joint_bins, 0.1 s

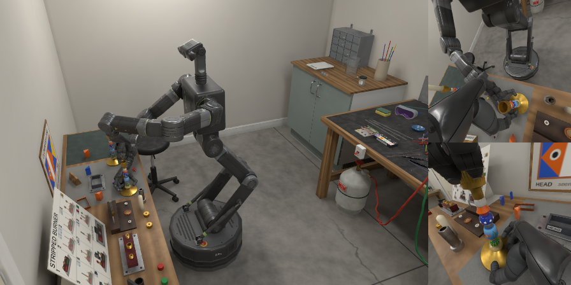R joints 58 0 -80 65 -125 27 -119, 486 239 865, -24 69 -69, 94 34 2, 36, tips 15 12 112, 15 82 113, 6 43 74, -10 40 66, -22 39 60. L joints 106 42 -102 80 120 -90 -93, 484 241 1048, 20 24 -95, 61 72 31, 47, tips 17 -16 124, 24 -77 126, 6 -77 126, -10 -40 61, -21 -40 56. Torso joints 326. Base. Camera 522 1670 1943, -29 -81 -51, -94 34 -1

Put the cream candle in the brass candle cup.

128 128 128 128 128 128 128 100 128 128 128 128 128 128 128 128 128 128 128 128 128 128 128 130 133 128 133 124 139 166 123 128 128 128 128 128 128 128 128 128 128 128 129 128 128 128 128 128 128 128
